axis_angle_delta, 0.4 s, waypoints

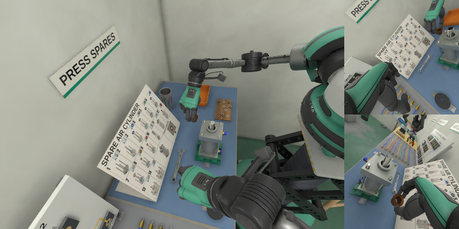R 516 -18 167, 0 1 -100, 17 98 1, 28, tips 15 24 124, 24 68 125, 6 65 125, -10 43 56, -22 42 51. L 439 322 266, 1 0 -100, -91 42 -1, 32, tips 16 -15 108, 16 -79 108, 6 -43 74, -10 -40 66, -21 -39 59. Base. Camera 426 465 729, 25 -63 -74, -96 -26 -10

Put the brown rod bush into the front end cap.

right position: -2.9 2.4 8.7; rotation: 0.11 0.99 0.04 0.2; gripper: 1.3; thumb: 0.1 1.7 -0.4; index: -0.2 -0.8 -0.2; middle: 0.0 -0.7 -0.2; ring: 0.0 0.0 0.0; little: 0.1 0.0 0.0
left thumb: 0.0 0.0 0.0; index: 0.0 0.0 0.0; middle: 0.0 0.0 0.0; ring: 0.0 0.0 0.0; little: 0.0 0.0 0.0
base: 0.0 0.0 0.0
